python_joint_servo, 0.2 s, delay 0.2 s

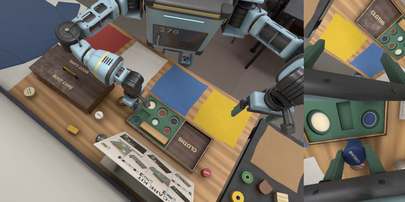R joints 105 39 -99 109 -96 81 4, 443 -157 103, 0 1 -100, 93 -38 -1, 40. L joints 122 39 -74 80 96 -115 43, 530 274 382, 0 0 -100, 0 -100 0, 110. Torso joints 466. Base. Camera 813 -58 969, -42 -2 -91, -17 98 6
right.servo_j([1.841, 0.673, -1.722, 1.909, -1.671, 1.406, 0.066])
right.gripper.move(0.040)
left.servo_j([2.128, 0.688, -1.295, 1.390, 1.683, -2.014, 0.754])
left.gripper.move(0.110)
torso.move(0.466)
base.move(0.000, 0.000, 0.000)

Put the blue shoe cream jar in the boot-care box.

right.servo_j([1.802, 0.532, -1.712, 1.643, -1.673, 1.387, -0.056])
right.gripper.move(0.036)
left.servo_j([2.129, 0.688, -1.294, 1.392, 1.684, -2.014, 0.756])
